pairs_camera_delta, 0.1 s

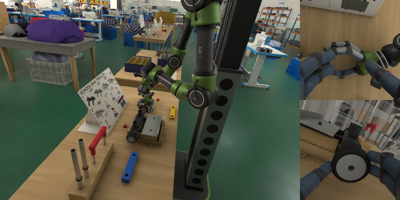R -39 60 1174, -21 45 -87, -81 -58 -10, 49, tips 0 -33 145, 12 33 146, -12 33 146. L -50 -59 1144, -27 68 69, 21 -65 73, 45, tips 0 31 145, 12 -31 147, -12 -31 147. Base. Camera 685, 7 -87 -49

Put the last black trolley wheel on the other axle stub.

R: position x=-2 y=+6 z=-10 rotation rx=-0.2 ry=+0.2 rz=+0.2 grip=-15 thumb thumb_x=+0 thumb_y=+26 thumb_z=-9 index index_x=+0 index_y=-23 index_z=-6 middle middle_x=+0 middle_y=-22 middle_z=-6 | L: position x=+0 y=+0 z=+0 grip=-11 thumb thumb_x=+0 thumb_y=-11 thumb_z=-3 index index_x=+0 index_y=+9 index_z=-2 middle middle_x=+0 middle_y=+9 middle_z=-2 | base forward=+0 left=+0 turn_left=+0.0
